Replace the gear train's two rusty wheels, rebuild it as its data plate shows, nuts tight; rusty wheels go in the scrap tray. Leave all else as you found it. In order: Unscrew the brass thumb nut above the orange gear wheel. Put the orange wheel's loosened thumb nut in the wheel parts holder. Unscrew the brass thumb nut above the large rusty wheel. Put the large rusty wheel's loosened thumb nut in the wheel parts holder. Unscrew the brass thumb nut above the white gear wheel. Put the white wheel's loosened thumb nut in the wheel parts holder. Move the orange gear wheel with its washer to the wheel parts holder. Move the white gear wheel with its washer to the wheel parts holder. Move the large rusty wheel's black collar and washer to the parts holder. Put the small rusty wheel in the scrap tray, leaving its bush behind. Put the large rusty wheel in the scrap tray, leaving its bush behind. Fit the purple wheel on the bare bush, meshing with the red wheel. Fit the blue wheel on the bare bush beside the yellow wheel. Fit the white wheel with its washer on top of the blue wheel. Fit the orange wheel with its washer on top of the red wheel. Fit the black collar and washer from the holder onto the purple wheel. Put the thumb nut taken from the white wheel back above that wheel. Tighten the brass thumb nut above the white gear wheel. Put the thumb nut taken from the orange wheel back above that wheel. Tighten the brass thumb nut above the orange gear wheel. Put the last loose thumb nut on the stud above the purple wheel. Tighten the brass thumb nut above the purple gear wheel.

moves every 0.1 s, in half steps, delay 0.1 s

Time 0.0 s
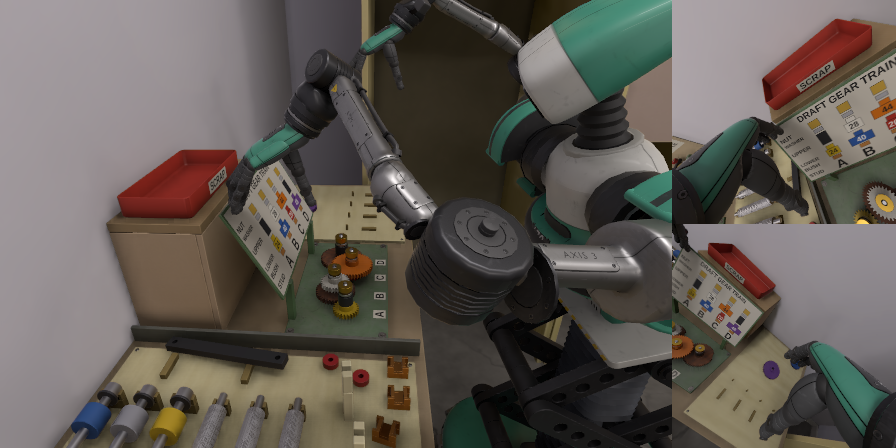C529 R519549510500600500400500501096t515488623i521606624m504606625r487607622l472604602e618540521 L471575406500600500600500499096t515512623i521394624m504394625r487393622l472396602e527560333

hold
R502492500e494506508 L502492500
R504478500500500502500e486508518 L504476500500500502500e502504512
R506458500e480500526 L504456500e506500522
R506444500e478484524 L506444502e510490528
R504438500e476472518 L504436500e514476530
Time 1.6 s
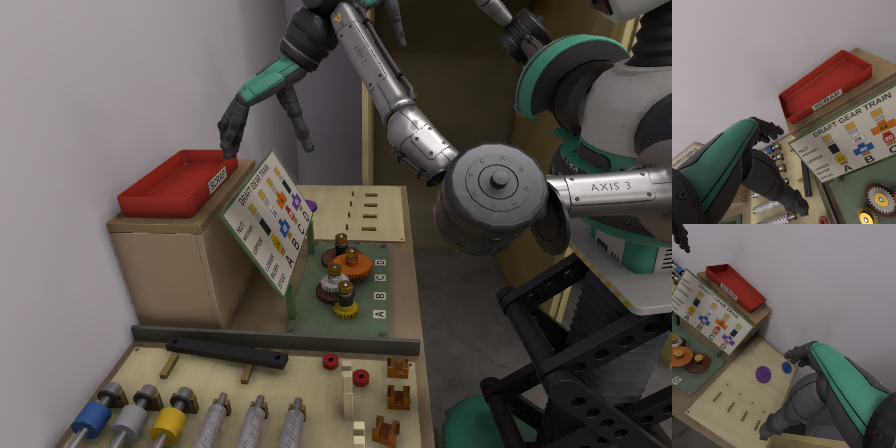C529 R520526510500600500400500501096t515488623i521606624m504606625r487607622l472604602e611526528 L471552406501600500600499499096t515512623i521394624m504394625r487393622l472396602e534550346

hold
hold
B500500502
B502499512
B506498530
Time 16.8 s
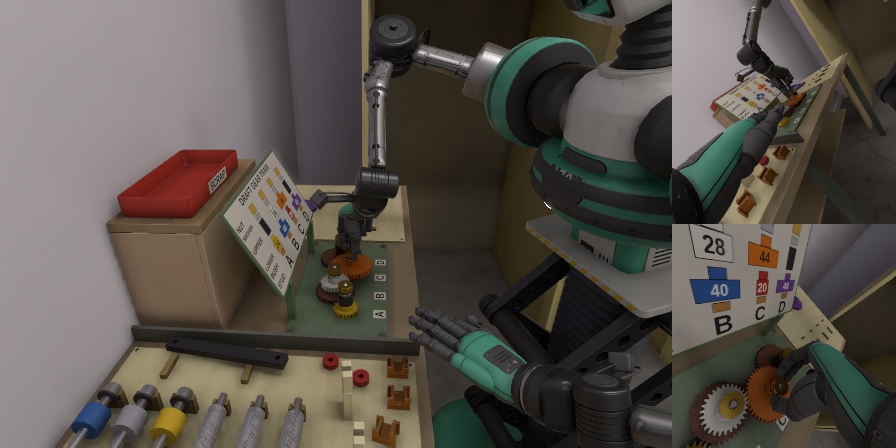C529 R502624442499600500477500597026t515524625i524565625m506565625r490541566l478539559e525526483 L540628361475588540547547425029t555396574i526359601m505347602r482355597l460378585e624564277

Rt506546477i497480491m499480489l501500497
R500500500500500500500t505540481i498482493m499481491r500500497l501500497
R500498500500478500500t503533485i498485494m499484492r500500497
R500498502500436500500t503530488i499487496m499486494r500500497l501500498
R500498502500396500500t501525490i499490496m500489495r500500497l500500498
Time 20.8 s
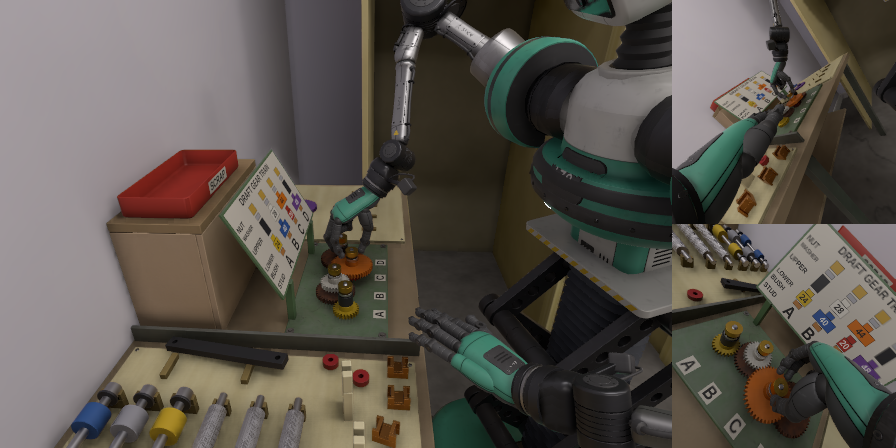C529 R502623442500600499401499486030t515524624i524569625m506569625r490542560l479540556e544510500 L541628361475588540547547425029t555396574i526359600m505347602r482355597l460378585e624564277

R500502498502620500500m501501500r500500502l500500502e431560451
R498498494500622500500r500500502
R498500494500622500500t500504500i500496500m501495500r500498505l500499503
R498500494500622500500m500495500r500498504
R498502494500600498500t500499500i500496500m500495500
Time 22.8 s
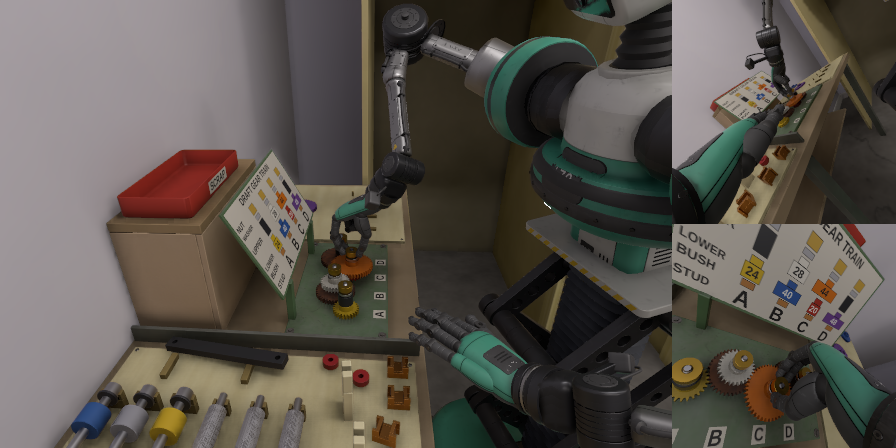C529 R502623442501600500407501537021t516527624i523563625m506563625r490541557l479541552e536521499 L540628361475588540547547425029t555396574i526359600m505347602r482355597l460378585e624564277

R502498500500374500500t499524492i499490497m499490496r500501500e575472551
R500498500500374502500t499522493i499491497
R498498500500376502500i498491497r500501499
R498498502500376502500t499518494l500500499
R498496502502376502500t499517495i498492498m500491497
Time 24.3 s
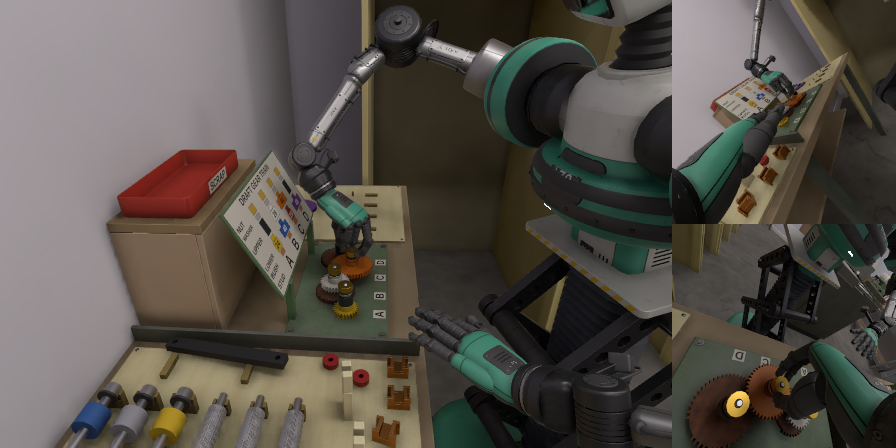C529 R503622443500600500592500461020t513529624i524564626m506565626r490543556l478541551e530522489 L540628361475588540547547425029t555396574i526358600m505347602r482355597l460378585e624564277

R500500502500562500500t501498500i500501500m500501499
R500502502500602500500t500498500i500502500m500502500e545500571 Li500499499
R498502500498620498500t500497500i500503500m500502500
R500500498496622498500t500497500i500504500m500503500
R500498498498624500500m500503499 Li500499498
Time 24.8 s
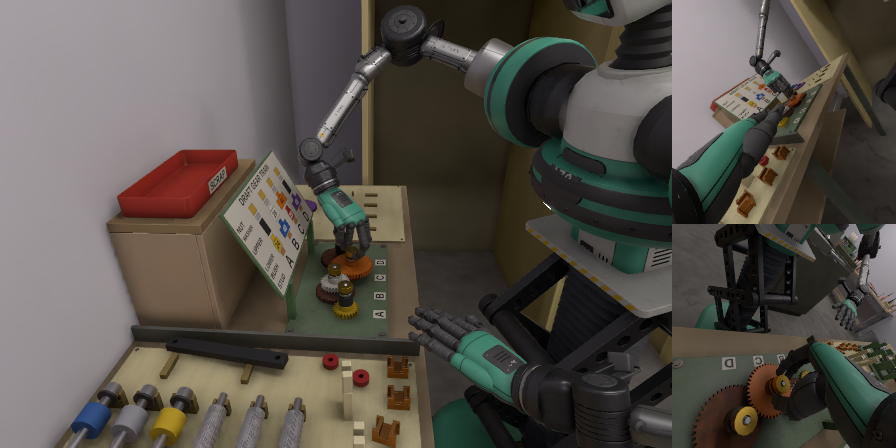C529 R503623443500600501554500416027t514526624i524568626m506569626r490543556l478541551e539521502 L540628361475588540547547425029t555396574i526358599m505347602r482355597l460378585e624564277

R502498496498622500500
R502498496498622500500t501499500m500501500r500500503l500499501
R502500498498622500500m500499500r500500504l501498505 Li500500499
R500500500498622500500r500499504l501499504
R498500500498622500500r500498506l501499503 Li500499499
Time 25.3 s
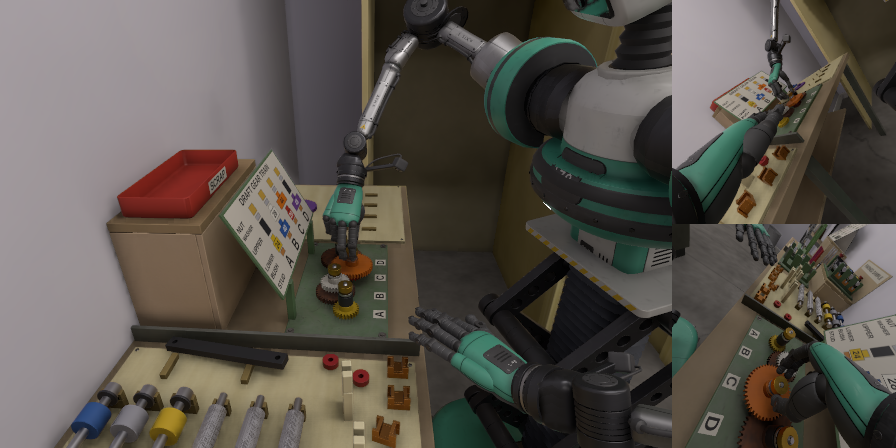C529 R503623443500600500463500407031t514524624i524570626m506571626r490543558l478540552e549512506 L541628361475588540547547425028t555396574i526360601m505347602r482355597l460378585e624564277

R498500500500622500500r500497504l501498503e477476460 Li501496495
R498500500500622500500r500498503e472518486
R502502502502622498500r500500502l500499502e462552503
R502502502502622498500r500500502l500500501
R500502500502622498500l500501501e431564465
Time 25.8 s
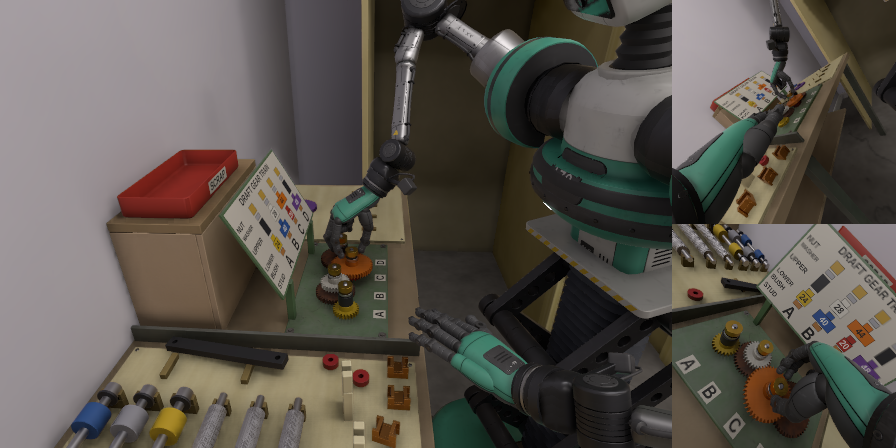C529 R502623442500600499401499486031t515523624i524570626m506570625r490540564l479538557e544511501 L541628361475588540547547425028t555396574i526359601m505347602r482355597l460378585e624564277

R500500496500622500500
R500500496500622498500l500501501
R498500496500620500500t500504501i500493500m500495500l500501502
R498502494500622500500t500499501
R498502494500600500500t500499500m500495500
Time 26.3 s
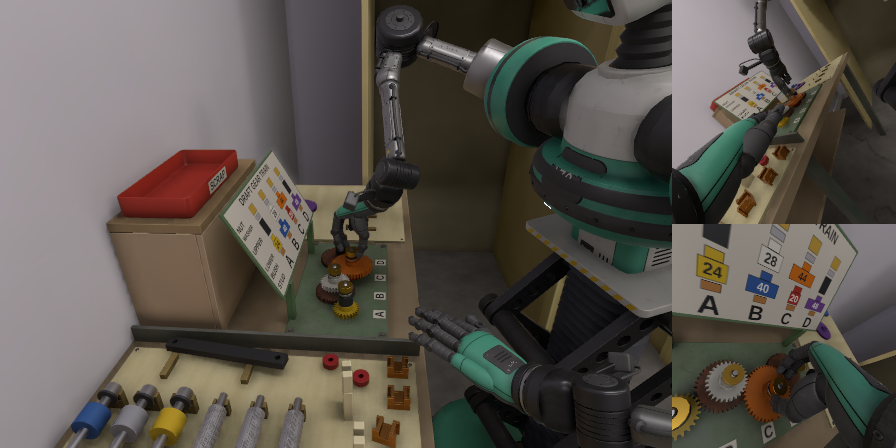C529 R502623443500600500438500579030t515524624i524569626m506569625r490540566l478539559e529522488 L541628361475588540547547425028t555396574i526360601m505347602r482355597l460378585e624564277

R500502494498558498500t501511497i499496498m500497498r500500499l501500499
Rt503527492i498489496m500489496r500500497l501500497
R500500498t504537486i497484494m499485493
Rt505539482i497480492m499482491r500500497l501500497
R500500500500494500500t504535485i497482493m499484492r500500497l501500498
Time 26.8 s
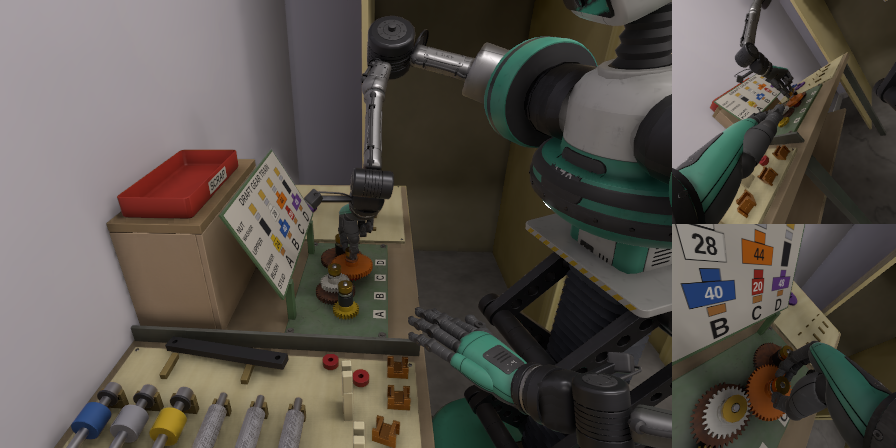C529 R502623442500600500481500598019t515529624i524562625m506563625r490540563l479539557e525526482 L540628361475588540547547425028t555396574i526360601m505347602r482355597l460378585e624564277

R500500500500458500500t503530488i498485494m500486494l501500498
R500498502500414500500t501523492i498490496m500490496r500500497l500500498
R502498502500384500500t500518494i499492498m500492497l500500498
R502498502500378500500t499514496i499495499m499495498r500501497l500500498
R502498504500378500500t498510497i499497499m499496499l500501498
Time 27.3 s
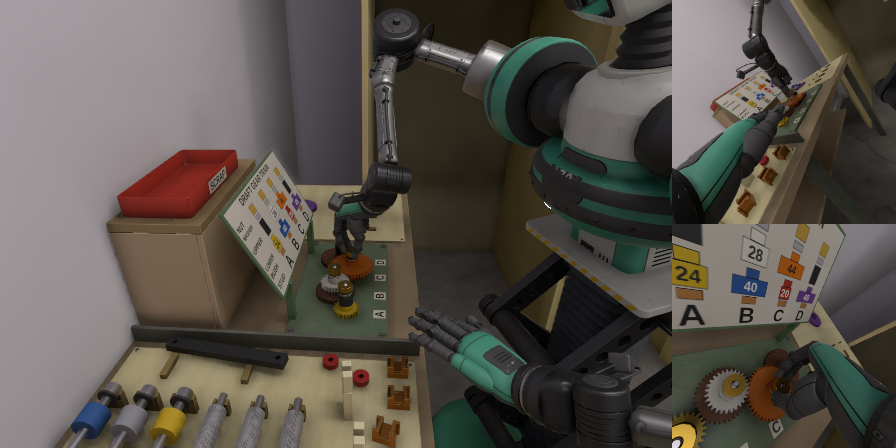C529 R502623442500600500437501578018t516529624i523561625m507563624r490540560l479540554e529522488 L541628361475588540547547425028t555396574i526360601m505347602r482355597l460378585e624564277

R502498504500378502500t498507498i500498499m500498499r500501498l500501498
R502498504500376502500t497506498e587490589
R500498504500376502500t497508498i500497499m500497499r499501499l500501499
R500498502500376502500t497513497i499494499m500494498r499502499e562462531
R498498502500378502500t498521494i498490497m499490496
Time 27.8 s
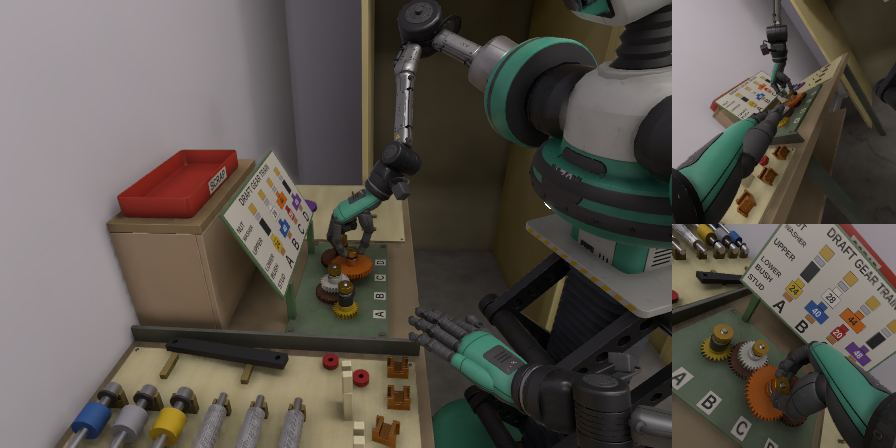C529 R503623442501600500401501484020t516528624i524563625m506564625r490541557l478541552e547518508 L541628361475588540547547425028t555396574i526360601m505347602r482355597l460378585e624564277

R498496504502378502500t499523493i498489497m500489496
R496496506502378502500t499521494
R494496506500376502500t499517495i499492498m500492497
R494496506500376500500t498512496i499495498m499494498r500501499e451502455
R494496504500376500500t498509498i499496499m499495499l500501499e449524467
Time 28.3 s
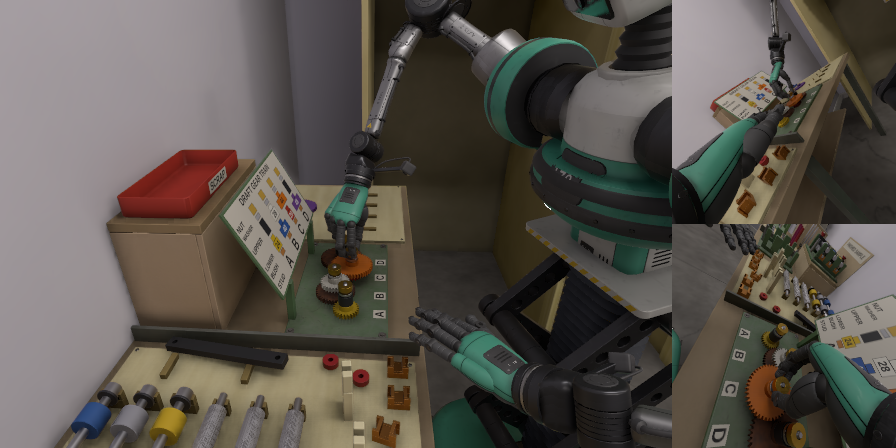C529 R503623442500600500465500406018t515529624i524561625m507564625r490542556l478541551e547508501 L541628361475588540547547425028t555396574i526359601m505347602r482355597l460378585e624564277

R494496502502376500500t497506498i499497499m500496499e452546481
R494496502502378502500t497504499i499498500m500497499r500500501l501500500e452556483
R494496502502378502500t498504499r500499502l501499502e452552473
R496496502502378502500t499503499i499498499m500497499r500499503l501498503e449546459
R496498500502382500500t499502499i500498499m500498499l500499501e453538451
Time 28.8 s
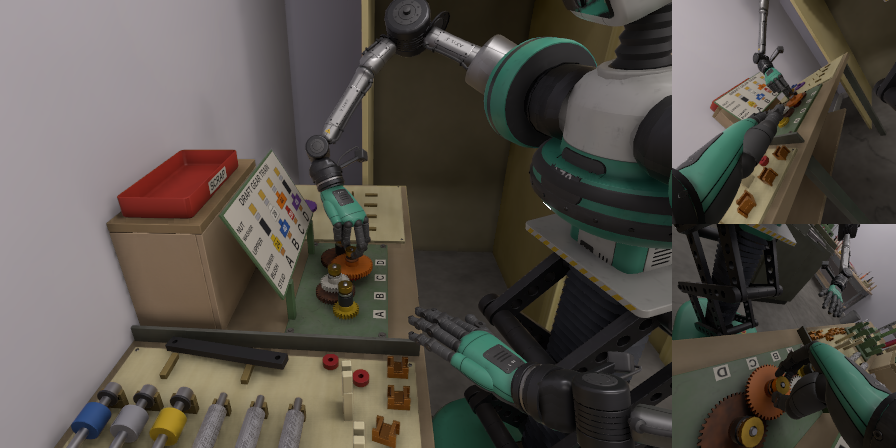C529 R503622443499600500564500423021t515529624i524564626m506566626r490543557l478542551e535518495 L540627361475588540547547425028t555396574i526359601m505347602r482355597l460378585e624564277

R496496500502420500500t500501500i500499500m500499500r500500499l500500499
R498498500500470500500t501500500i500501500m500501500
R498500500500536500500t500499500i500501500m500501500l500501499
R500504500500586498500t500498500i500502500m500502500r500501499l500501499
R500504500498616498500t500497500i500502500m500502500
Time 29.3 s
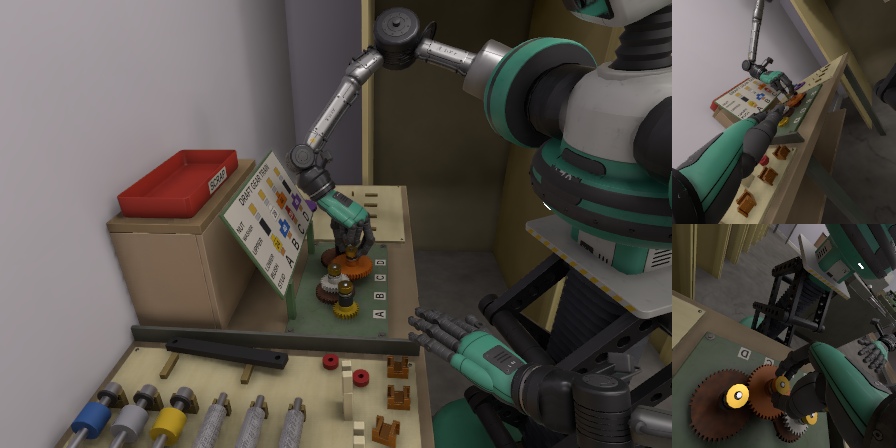C529 R503622443500600500592500461023t515528624i524565626m506567626r490542557l478541552e530522489 L540628361475588540547547425028t555396574i526359601m505347602r482355597l460378585e624564277

R500500500498622500500t500495500i500506500m500504499r500500501l500500501
R500498498498622500500t500497500r500498504
R500498496498622500500i499504499m500501499r500499504l501498505
R500500496496622500500i499500499r500499503l501499503
R500500496498622500500r500498504l501498505
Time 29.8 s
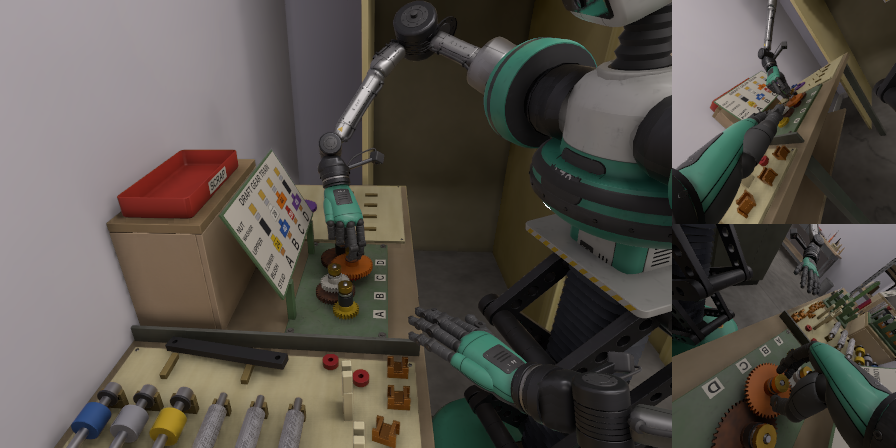C529 R503623443500600501515501401032t515524624i524571626m506571625r490541560l478541553e544519506 L540628361475588540547547425029t555396574i526359601m505347602r482355597l460378585e624564277

R500500498498622500500i500499500m500499500r500498504l500499504
R500498500500622500500l500499504
R498498500498622500500r500500502
R498500500500622500500e476496476
R498502500500622500500r500501501e468544504
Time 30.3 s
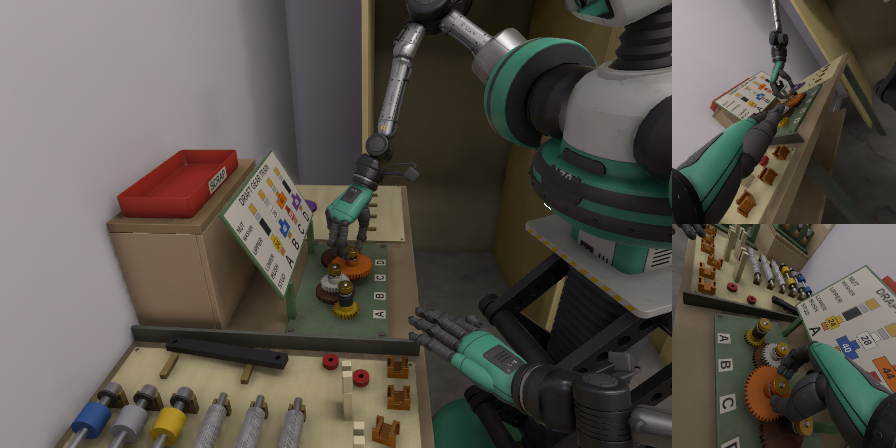C529 R503623442500600499422500438031t515523624i524570625m506570625r490539565l478539559e548506500 L541628361475588540547547425029t555396574i526359600m505347602r482355597l460378585e624564277

R502504504502622498500e454560501
R502502502502622498500e438562477
R500502498502622498500r500500501
R498500496500622498500
R498500494500620500500t500502500i500498500m500498500
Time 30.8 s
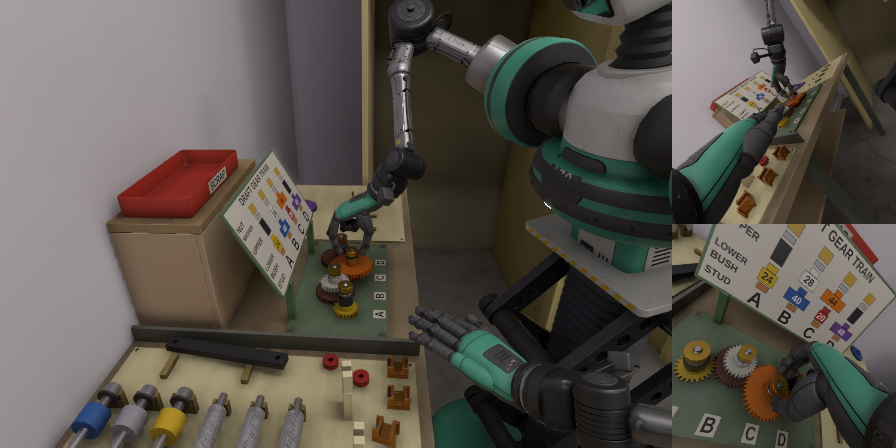C529 R502623443500600500407500538032t515523624i524570625m506570625r490540566l478539559e536518496 L540627361475588540547547425029t555396574i526359600m505347602r482355597l460378585e624564277

R498500494500620500500t500505500i500496500m500495500
R498502494500616500500i500496500
R498502494498580498500t501500500i500496500m500495500
R498500494498536498500t502506499i500499500m500499500
Rt503521494i499492498m500493497r500500498l501500498
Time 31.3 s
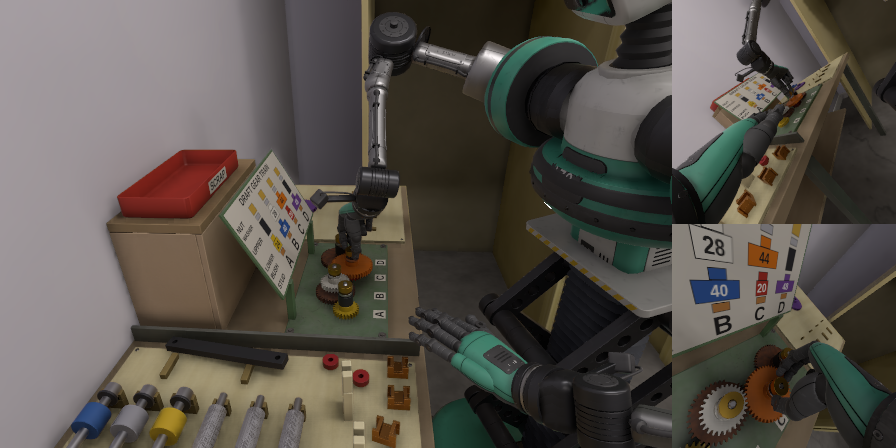C529 R502623442500600501477499597025t514525625i524566625m506565625r490540566l478539559e526525483 L541628361475588540547547425029t555396574i526359600m505347602r482355597l460378585e624564277

Rt504537485i498484494m499485492r500500497
R498500498500500500500t505541480i497481492m499480490l501501497
Rt504538482i498484494m499481491r500500497
Rt504536484r500500497l501500498
R500498500500478500500t504531487i498487496m499483493r500500497l500500498
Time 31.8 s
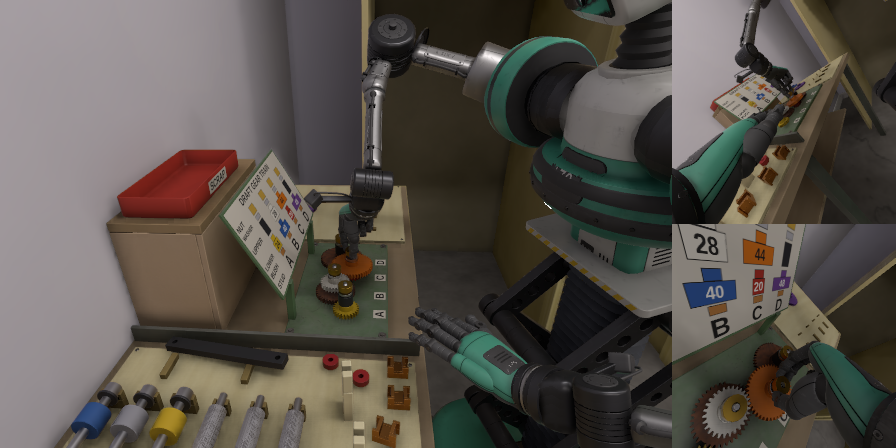C529 R502623442500600500480500598017t515530624i523562624m506564624r490540563l479540556e525525482 L540628361475588540547547425029t555396574i526359600m505347602r482355597l460378585e624564277

R498498502500436500500t503527490i498490497m499487495r500500497l500500498
R498498502500398500500t502521493i498493498m499490496r500500497l500500498
R500498502500380502500t500513496i500497499m500495498l500501498
R500498502500376502500t499510498i500499500m500497499r500501497l500501498
R500498502500376500500t498509498l500501498
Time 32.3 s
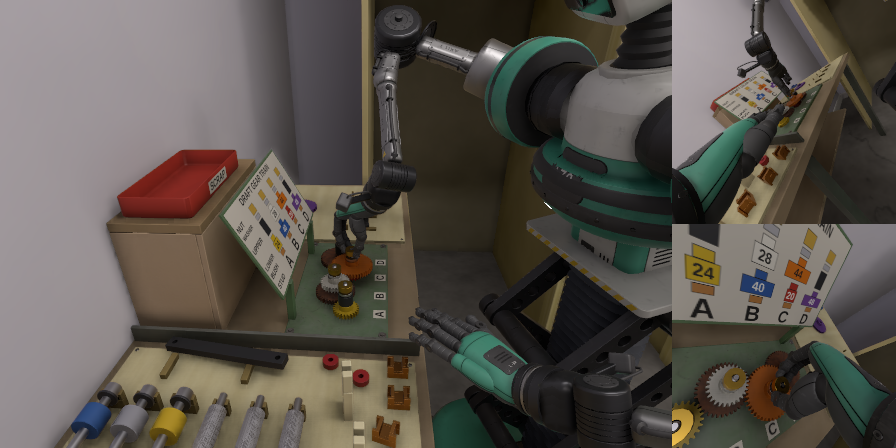C529 R502623442500600500430500571019t516529624i523562625m506563625r490540559l479540553e530521489 L541628361475588540547547425029t555396574i527359600m505347602r482355597l460378585e624564277

R500498502500376500500t498512497i500497499m500495498
R500498502500376500500t498513496r499501499l500501499e587486583
R500498500500376502500e573470549
R500496500500376502500t498514496i499496499m500494498r500502499
R498496502500376502500t498517495i499494498m500492497
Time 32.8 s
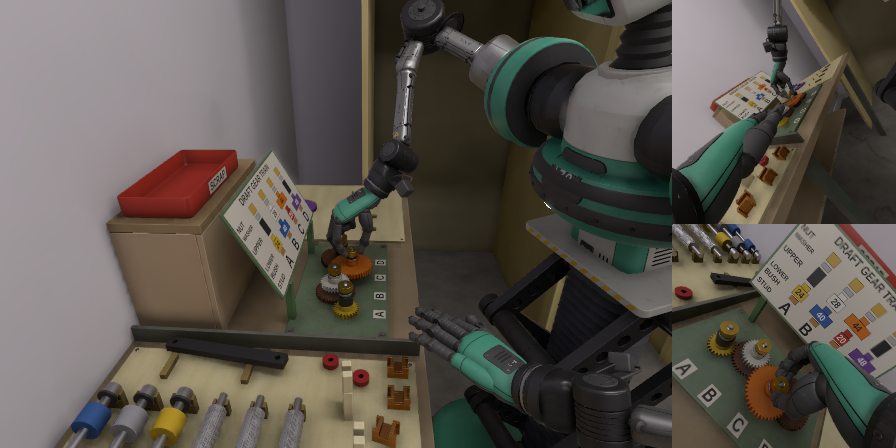C529 R503623442501600500403501474019t516529624i524563625m506564625r490541556l478542551e548516507 L541628361475588540547547425029t555396574i527359600m505347602r482355597l460378585e624564277

R498496502500376502500t499519494i498492498m500490496
R498494502500376502500t498519494i499493498
R496494502500376500500t498518494m500491496e459492457
R496494502500376500500t498517495
R498494502500376500500t498515495i499494498m500492496e450532471
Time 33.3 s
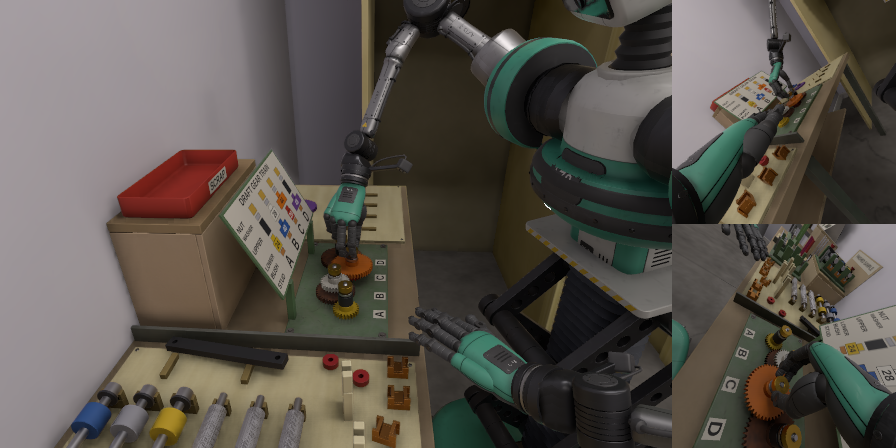C529 R503623443500600500474500403019t516529624i524563625m506564625r490543556l478542551e546508500 L541628361475588540547547425029t555396574i527359600m505347602r482355597l460378585e624564277

R498494500502376502500t498514496m499492497e452550483
R498498504502376502500t499513496i499495499e450554477 Li500498497
R498498504502376500500t499514496m499491497e449552467
R498498502502376500500i499495498e449540451
R498496500502398500500t500514496m500490496e461532459
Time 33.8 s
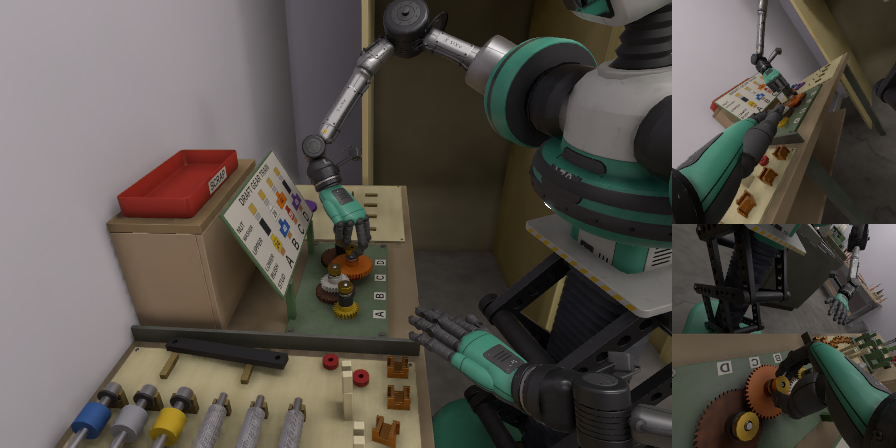C529 R503622443499600500572500430019t514530624i524563625m506565625r490543556l478542551e534518494 L541628361475588540547547425029t555396574i526359600m505347602r482355597l460378585e624564277

R498492500502442500500
R500490502t501514496
Ri499495499
Rt502516495i499494498m500489495
Rt502518494i499493498m500488495
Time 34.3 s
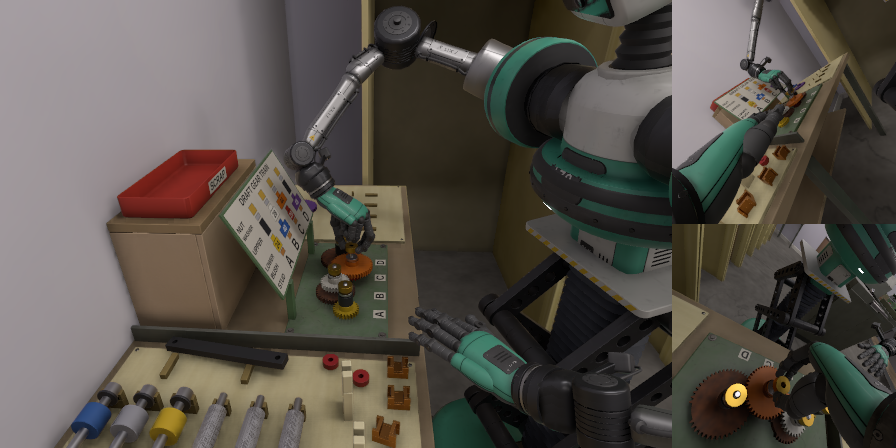C529 R503620443500600500595500470019t513530624i524563624m506565625r490543556l478542551e529522488 L541628361475588540547547425028t555396574i526359601m505347602r482355597l460378585e624564277

hold
R500496500
R500482502500504500500
R500464510500510500500
R499458542500528500500t502517495
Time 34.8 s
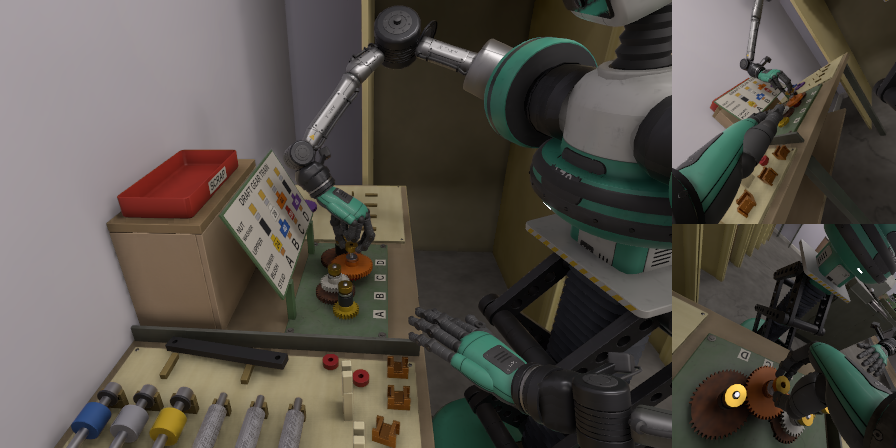C529 R503619443500600500595500469018t514530624i524562624m507565625r490543556l478542551e530521489 L540628361475588540547547425028t555396574i526359601m505347602r482355597l460378585e624564277

R499464578498548500500t502511497i499497499m499491497
R498482604498568500500t502512497i499496499
R498496614498580498500t501514496m499490496
R498504614500586498500t501516495i498494498e597536597
R498506610500588498500t501517495m500490496e605544588
